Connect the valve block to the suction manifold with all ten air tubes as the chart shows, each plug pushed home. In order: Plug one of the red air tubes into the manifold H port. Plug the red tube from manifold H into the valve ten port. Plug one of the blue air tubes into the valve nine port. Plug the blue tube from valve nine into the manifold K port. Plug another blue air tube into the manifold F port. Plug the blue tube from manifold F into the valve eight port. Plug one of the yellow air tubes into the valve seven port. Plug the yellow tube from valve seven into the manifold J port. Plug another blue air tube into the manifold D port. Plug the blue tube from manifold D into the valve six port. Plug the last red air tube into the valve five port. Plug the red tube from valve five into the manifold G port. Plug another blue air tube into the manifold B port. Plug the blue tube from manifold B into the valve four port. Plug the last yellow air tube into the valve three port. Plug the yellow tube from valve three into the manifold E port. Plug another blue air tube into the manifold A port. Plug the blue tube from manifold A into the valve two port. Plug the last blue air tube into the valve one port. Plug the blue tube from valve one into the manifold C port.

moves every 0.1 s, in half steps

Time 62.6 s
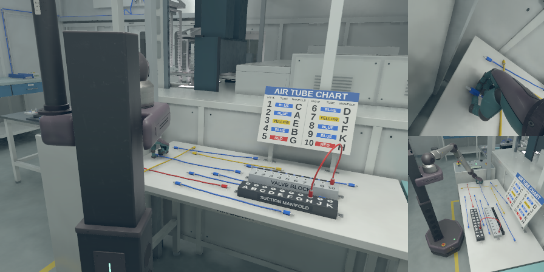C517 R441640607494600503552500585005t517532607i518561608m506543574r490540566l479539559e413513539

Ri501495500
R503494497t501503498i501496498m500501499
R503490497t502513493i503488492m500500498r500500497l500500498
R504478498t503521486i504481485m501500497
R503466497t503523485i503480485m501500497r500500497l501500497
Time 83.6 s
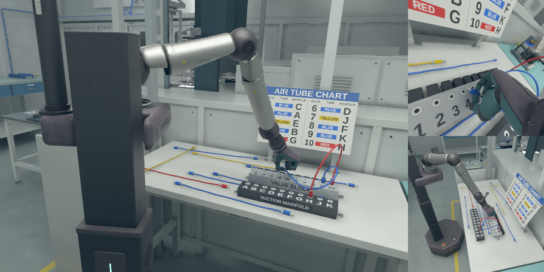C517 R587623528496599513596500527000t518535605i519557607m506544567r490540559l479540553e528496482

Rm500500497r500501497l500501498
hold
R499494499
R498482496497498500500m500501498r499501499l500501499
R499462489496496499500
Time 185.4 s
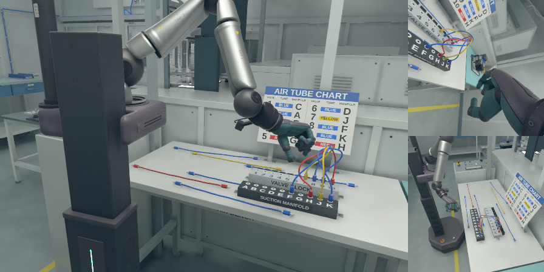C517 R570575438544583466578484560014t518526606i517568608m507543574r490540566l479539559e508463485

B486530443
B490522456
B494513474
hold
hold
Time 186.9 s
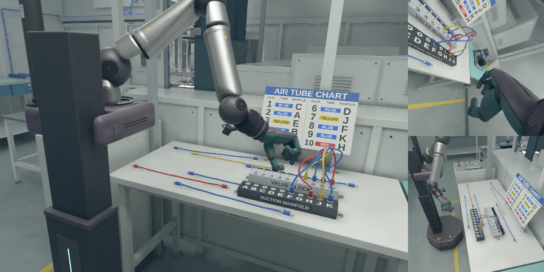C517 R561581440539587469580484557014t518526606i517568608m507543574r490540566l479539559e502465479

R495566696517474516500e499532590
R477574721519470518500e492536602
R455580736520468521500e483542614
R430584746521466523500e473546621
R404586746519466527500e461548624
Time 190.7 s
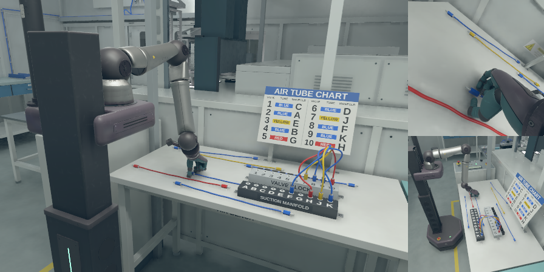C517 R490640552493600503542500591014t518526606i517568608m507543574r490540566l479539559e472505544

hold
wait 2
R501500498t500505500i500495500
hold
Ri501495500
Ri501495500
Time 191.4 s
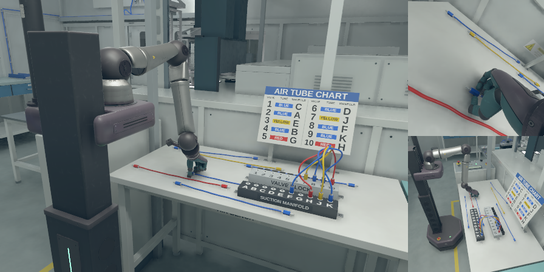C517 R490640552493600503542500591007t518531606i518563608m507543574r490540566l479539559e471505544

R499500497t500501500i501495500
R498500499t500502500i500495500
Rt500503500i499500500
R499498497t500507496i501493496m500500499r500500499l500500499
R501496498t502516491i504485490m500500497r500500497l500500497
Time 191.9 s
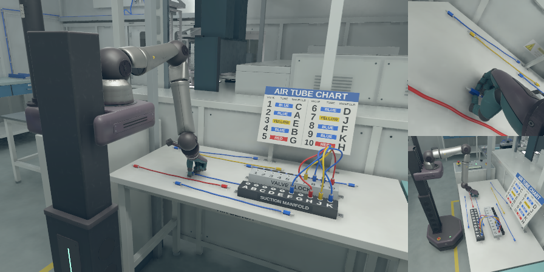C517 R490640552493600503542500591003t518533606i518559608m507543574r490540566l479539559e471505544

R501490498t503522486i505478485
R501478498i505480487m500500497r500500497l501500497
R499466497t503522487i505479486m500500497r500500497l501501498
R501462498m500500497r500500497l501501498
R499466497m500500497r500500497l500500498
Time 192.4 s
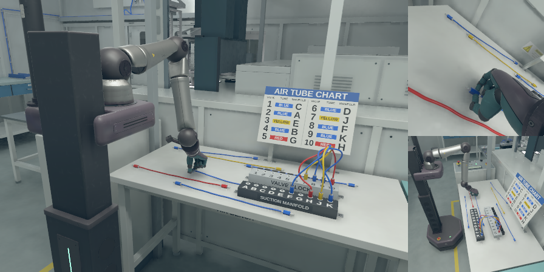C517 R490636551493600503542500591000t518536605i519557607m507543569r490540561l479540555e471500543

R501476498m500500497r500500497l500500498
hold
Ri505478484m500500497r500501498l500501498
hold
hold
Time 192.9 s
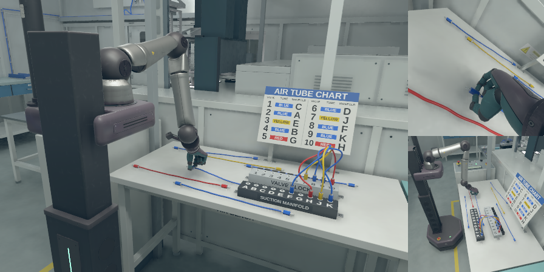C517 R490633551493600503542500591000t518536605i519557607m507543564r491541558l479541552e471497543

R503492497500498500500m500501499r499501499l500501499
R507480494
R515462489501494498500e499466493
R524442484501490498500m500501499r500501499
R536420475499486497500
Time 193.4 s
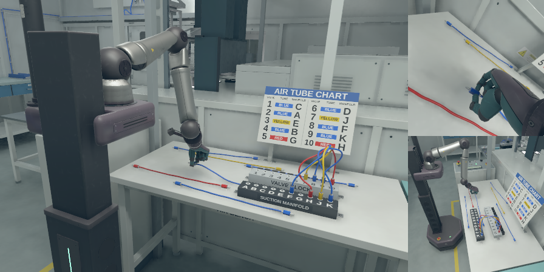C517 R493626550493600503539500592000t518536605i519557607m507545563r490542556l478542551e471493541

R545400468499484497500
R557384460499480497500
R563374456499478497500
R571370453499478497500e510390422
R572370449499478497500e501400423
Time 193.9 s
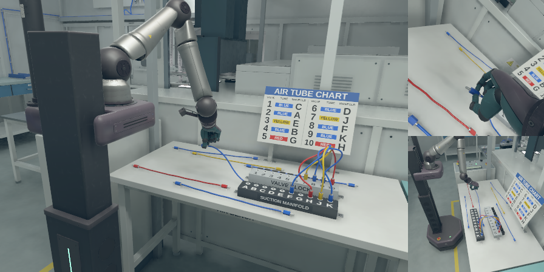C517 R506600542496600501524500597000t518536605i519557607m507545563r490542556l478542551e475470528

R577372447498476499500e495414427
R580376446498476499500e494428433
R583380443499476497500e495444442
R586384442499476497500
R589386439501476498500
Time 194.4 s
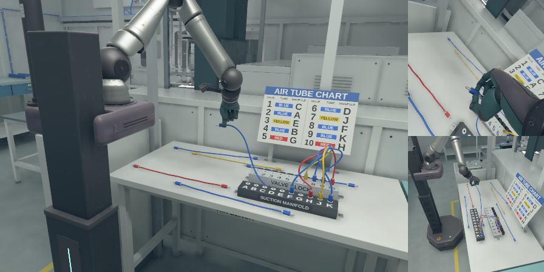C517 R524574530498600500507500600000t518536605i519557607m507545563r490542556l478542551e474455514

R592390437499476497500
R593394434499476497500
R595400435499478497500
R589410439501480498500
R578420445501482498500
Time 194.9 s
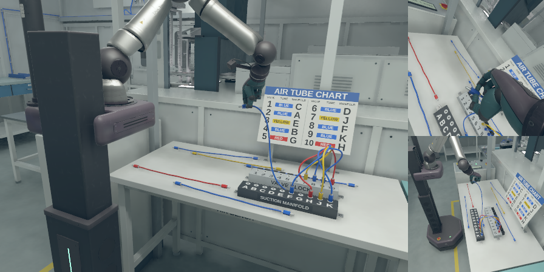C517 R544553517500600500490500600000t518536605i519557607m507545563r490542556l478542551e478452506

R563428454500486500500
R548430465500488500500
R530432478
R516432487501496498500
R505432493
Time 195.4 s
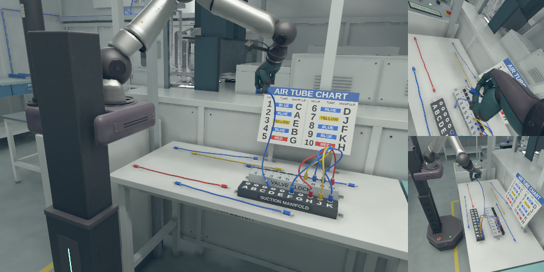C517 R553538511500600500483500599000t518536605i519557607m507545563r490542556l478542551e482453501

R499430497
R496422500
R493414501
R487418506t502520488i505478483r500501499
R478432511
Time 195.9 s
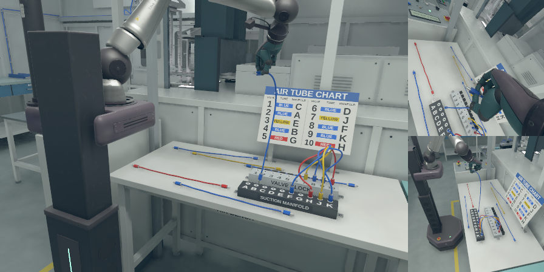C517 R552521511500600500483500599001t518536605i519557607m507545563r490542556l478542551e477447499

R468458522
R457480528
R444494538
R432498546
R420498554
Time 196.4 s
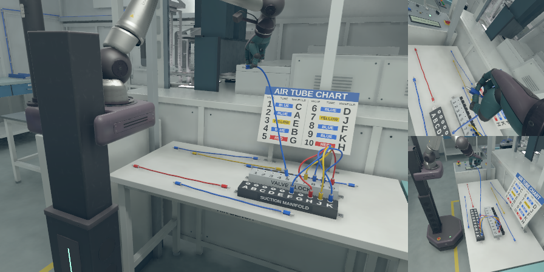C517 R541518519500600500483500599001t518536605i519557607m507545563r490543556l478542551e467442499

R410498563
R402498568
R398498573
R395498574
R398498573
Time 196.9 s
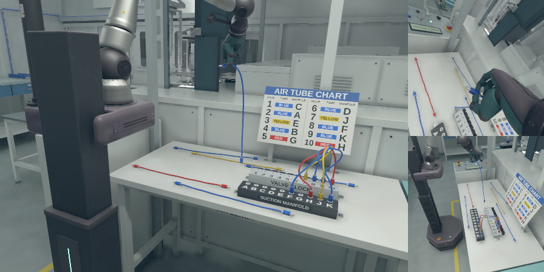C517 R520518535501600500483500599001t518536605i519557607m507545563r490543556l478542551e449434496

R404498567
R411500561
R424504551
R437514544
R455534532501500498500
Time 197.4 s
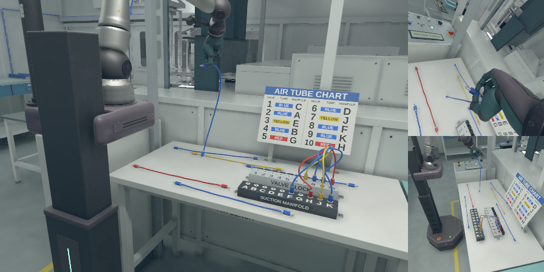C517 R503519547501600500483500599001t518536605i519557607m507545563r490543556l478542551e438431490

R472556521501500496500
R496586505501500492500
R517606490503500488500
R542620471502500484500
R559622459504500478500
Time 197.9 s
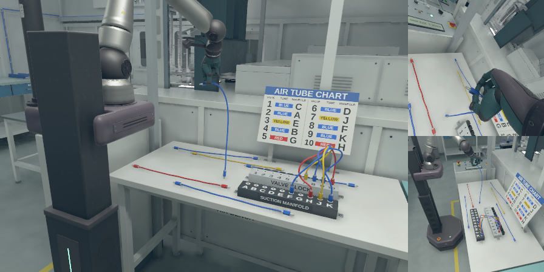C517 R506540547508600501483500599001t518536605i519557607m507545563r490543556l478542551e442433497

R575620448506500474500
R586614442506500470500
R592606436506500468500
R598598433505500465500
R603592431506500464500
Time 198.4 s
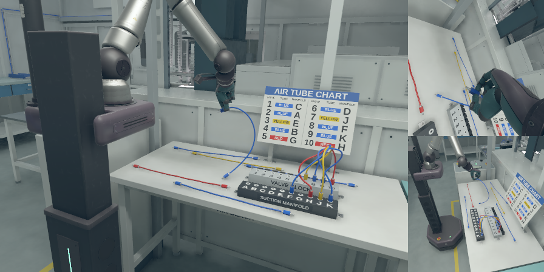C517 R525563535529595505483500599001t518536605i519557607m507545563r490543556l478542551e461444508

R605588430507500462500
R606586428507500460500
R607586426508500458500
R606586428506500457500
R604588429506500457500
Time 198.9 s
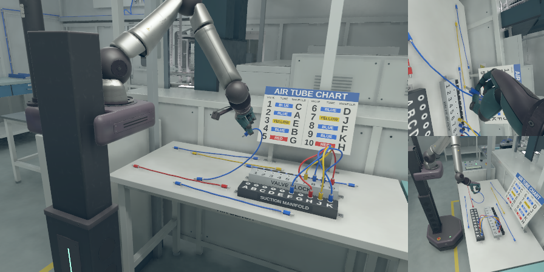C517 R550582520555583509484500599001t518536605i519557607m507545563r490543556l478542551e484461511

R599592430506498457500
R596596433508498458500
R587602438507498460500
R578608445506500464500
R561606455506500470500
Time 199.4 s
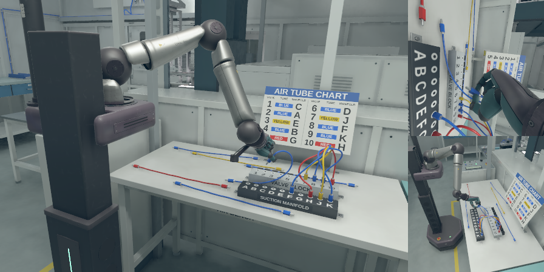C517 R570603507576563513483500599001t518536605i519557607m507545563r490543556l478542551e505489505

R546602467505500476500
R529584477503500482500
R516566487503500488500
R506542496
R503524497501500496500
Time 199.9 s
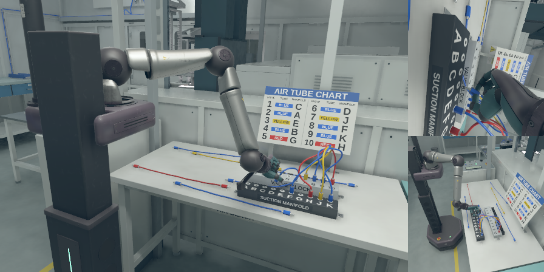C517 R576618502582555514484500599001t518536605i519557607m507545563r490543556l478542551e512510499

R500510500
R498504499
hold
hold
Ri505478482
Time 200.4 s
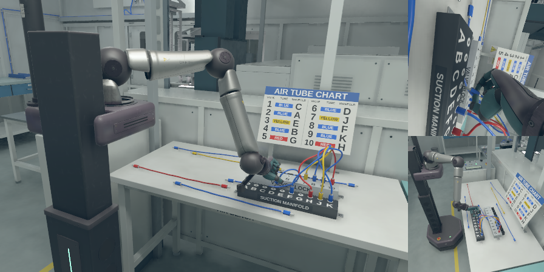C517 R576620502583555514484500599001t518536605i519557607m507545563r490543556l478542551e512512498

hold
hold
R497498501
R496496500
hold
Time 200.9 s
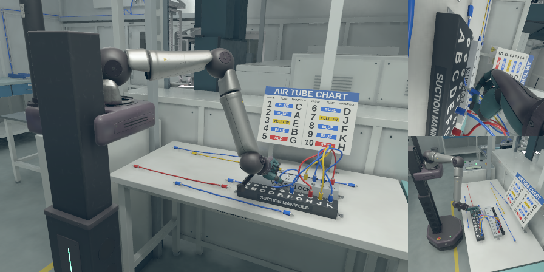C517 R576620503583555514484500599001t518536605i519557607m507545563r490543556l478542551e512511499

R496496500
hold
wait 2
R501508498499498497500
R501516498500498496500
R501520498
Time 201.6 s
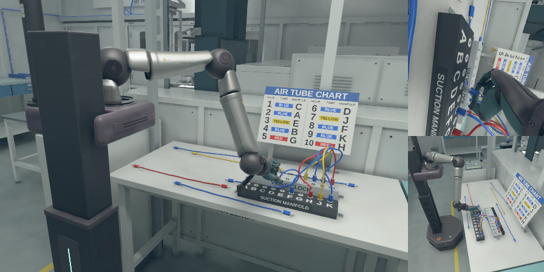C517 R576621503583554514483500599001t518536605i519557607m507545563r490543556l478542551e513513499

R498516499501500496500
R496512499
R494508498
R492506499
R492504499500500500500
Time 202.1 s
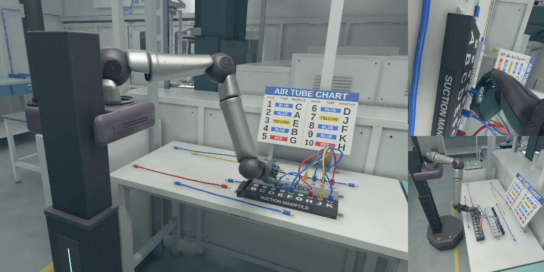C517 R576624503584553515483500599001t518536605i519557607m507545563r490543556l478542551e513516498

R488502497498500506500
R487502495497500514500t503520489
R483500493497500518500
R481502493496500522500
R480502492496500522500
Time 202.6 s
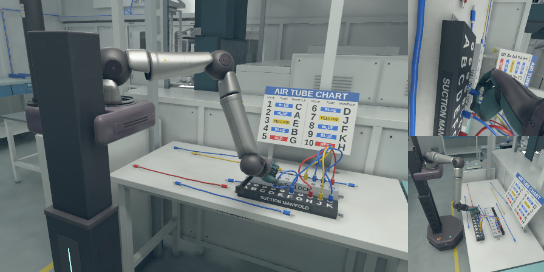C517 R575623502579560514483500599001t517535606i519557607m507545563r490543556l478542551e512513499

R478504491496500522500
R478504491496500522500
R480506490496500520500
R484506491497500507500
R491508494500500494500t505524483i505477484
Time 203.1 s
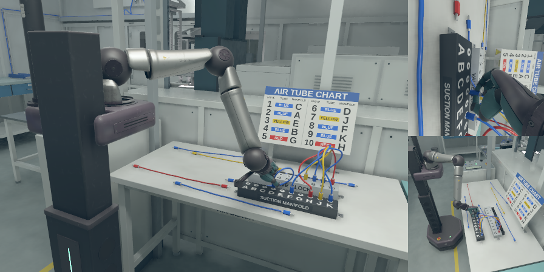C517 R572624502570570513483500598001t516535607i519557607m507545563r490543556l478542551e512510500

hold
hold
hold
hold
hold
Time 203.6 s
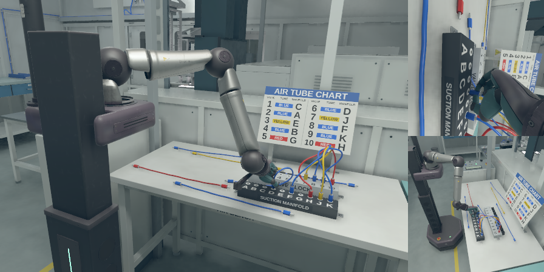C517 R572625501573567513483500598001t516535607i518557608m507545563r490543556l478542551e512511499

R498508499499500502500
R500512500499500504500
R500516500500500506500
R500516500501500507500
R496516499499500504500
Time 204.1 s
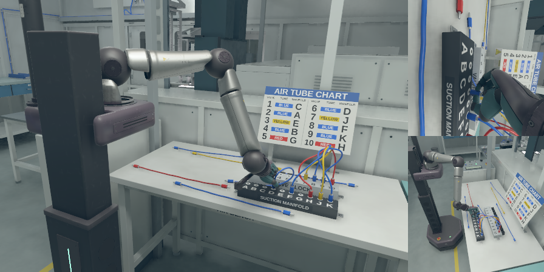C517 R572625502572568513483499598001t515535606i518557608m507545563r490543556l478542551e512512499

R496516500497498497500
R494516500499500491500
R493518497505500487500
R493518495512500492500
R494518493515500500500
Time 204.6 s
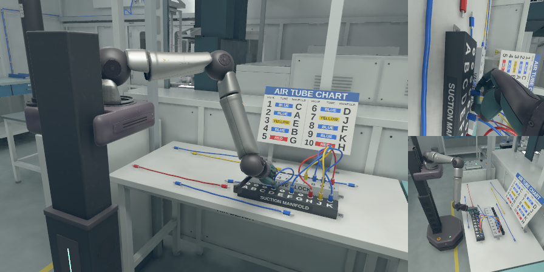C517 R572626502575564515482498598001t514535606i518557608m507545563r490543556l478542551e513514498

R498514495512500509500i506476482
R499514497505500515500
R498516499496500509500
R497518501491500501500
hold
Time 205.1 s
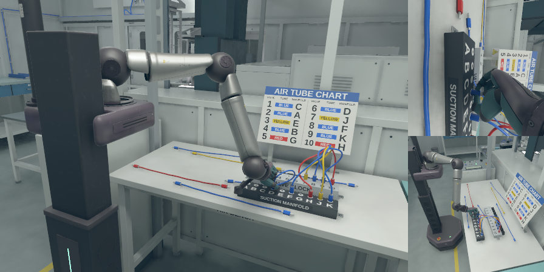C517 R572627501572567517482494598001t514535605i518558608m507545563r490543556l478542551e513515496

hold
hold
R500504500
R498504499
R498502499
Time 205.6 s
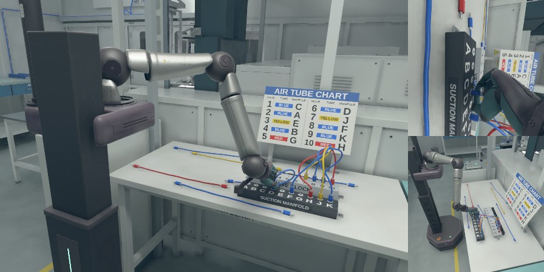C517 R572627501573567516482496598001t514535605i518558608m507545563r490543555l478542551e513514497

R498498499
hold
R498498499
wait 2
Rt506521487i505478484m500500501r500500501l500500501
R498500499t504510494i502490492m500499505r500498503
R498502499t503497500i500505498m499501507r500498506l501498505
Rt502492502i499510499m499499509r500498509l501497507
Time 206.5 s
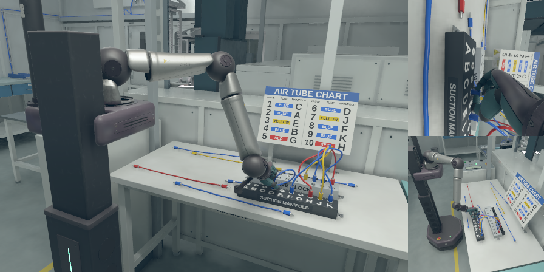C517 R572627501573567516482496598001t516535605i518558607m507544566r490541558l478541553e513514497

R496502499t502490503i499511500m500499509r500499508
R496498499t501492502m500498507r500500506l500499504
R494496500t500497499i499502500m500500505r499500504
R489490500t500500498i500499500m500501505
R478480500499500502500
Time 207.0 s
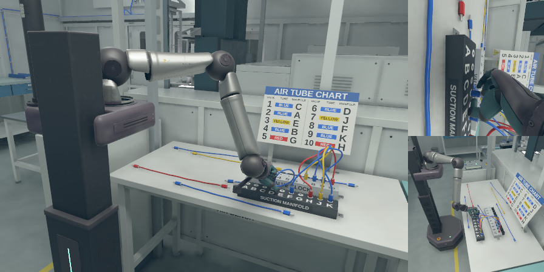C517 R571626501572567516482496598015t517526606i517568607m506543576r490540568l479539560e513514497

R465466501499500504500t500501500r500501501
R451454510498502510500m500500499r500500499
R439442528499504514500
R431432554497512523500m500500498r500500498
R425426575494520530500m500500498
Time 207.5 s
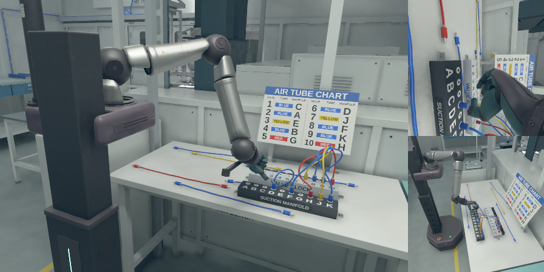C517 R559616507566574512487496599014t517526607i517568607m506544576r490540567l479539560e509501504

R424426594494530541500
R425430606495538550500
R431438614499544558500
R437452619502548561500
R455476613504546560500
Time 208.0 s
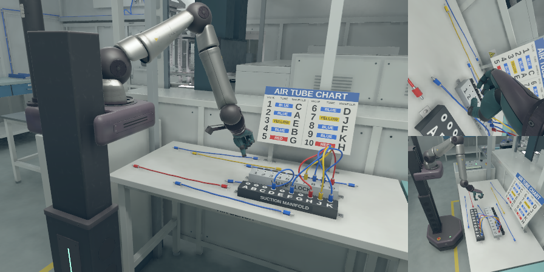C517 R543604530533594496518498598014t517527607i517568607m506544574r490540566l479539560e493475514

R475500602505542552500
R494514575505530536500
R505520547504518521500
R504514521503508510500
hold
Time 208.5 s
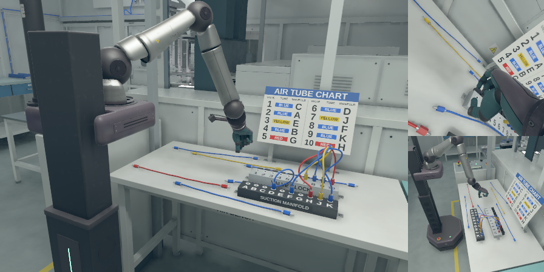C517 R541607543511599494535501594014t517527607i517568607m506544574r490540566l479539560e494474512

hold
R498500499
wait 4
R499500497
hold
hold
hold
R493506491502498505500
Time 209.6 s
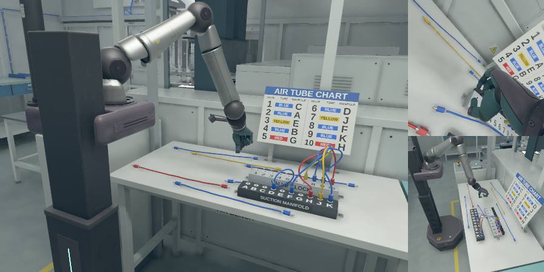C517 R541607543511599495535501594014t517527607i517568607m506544574r490540566l479539560e494475512

R488518482503492508500
R481540467507486516500
R477562456508480523500
R472578452509480525500
R475580455507480525500
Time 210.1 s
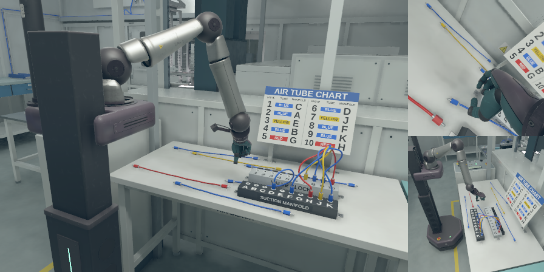C517 R537618536498600500523500597014t517527607i517568607m506544574r490540566l479539560e502483507

R480566468506486517500
R488546480
R493524491
hold
hold
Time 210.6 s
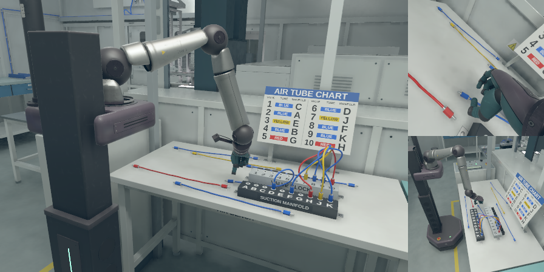C517 R534626533492600502519500598014t517527607i517568607m506544574r490540566l479539560e507493505

hold
R496512500
R493528501499500502500
R488548502
R488558502
R491556501
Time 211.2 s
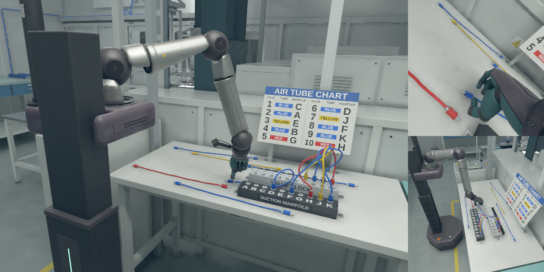C517 R533633533491600501519500598014t517527607i517568607m506544574r490540566l479539560e508499505

R496546500
R498530499
R498518499
hold
hold
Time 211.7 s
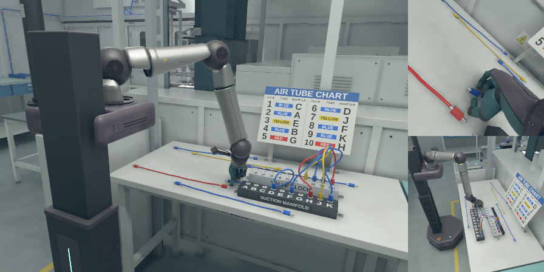C517 R533640533491600501519500598014t517527607i517568607m506544574r490540566l479539560e509505505

hold
Rt500505500i500495501
hold
Ri500495500
Ri501495500
Rt500501500i501495500
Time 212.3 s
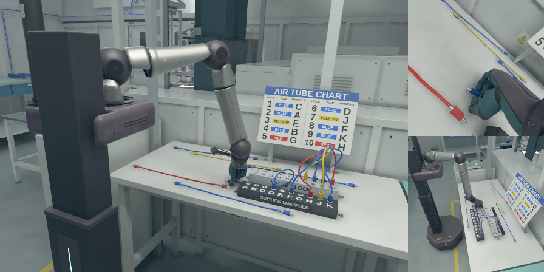C517 R533640533491600501519500598006t517531607i518562608m506543574r490540566l479539560e509505505

R496498499t500502500i501495500
Ri500499500
R498498499t501508495i501492495m500500499r500500498l500500499
R498496499t502516490i503484489m500500497r500500497l501500497
R500490500t503522485i505479484
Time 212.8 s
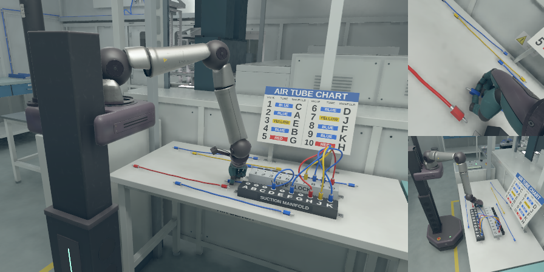C517 R533640533491600501519500598002t517534606i518558607m506543574r490540565l479539559e509505505

R498478499t503521488i504481487m500500497r500500497l501501497
R498466499t503522487i504479486m500500497r500500497l501501497
R498462499t503521488m500500497
R498464499t503521487m500500497r500500497l500500498
R498476499i505478484m500500497l500500498
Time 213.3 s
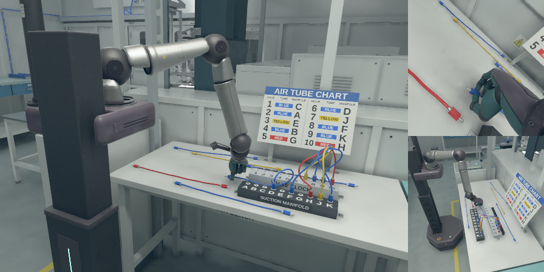C517 R533634533491600501519500598000t518536605i519557607m507544568r490540561l479540554e508499506

hold
Rm500500497r500501497l500501498
hold
hold
R512486498500502496500m500501498r500501499l500501499
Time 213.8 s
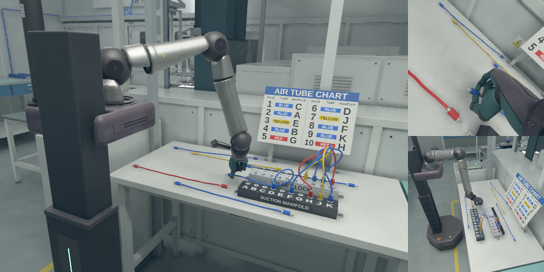C517 R533633533491600501519500598000t518536605i518557607m507544564r490541557l478541552e508498506

R530474495499502487500
R565456494495506470500
R597448489490510455500r500502499
R625444489486514443500
R637450486484516438500
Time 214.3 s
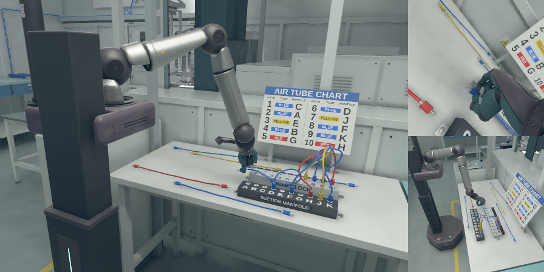C517 R549624532514599497524500597000t518536605i518557607m507545563r490543556l478542551e506491506

R645458487481516434500
R650466485479516434500
R652474485477516433500
R653482483477516435500
R644490484476514437500
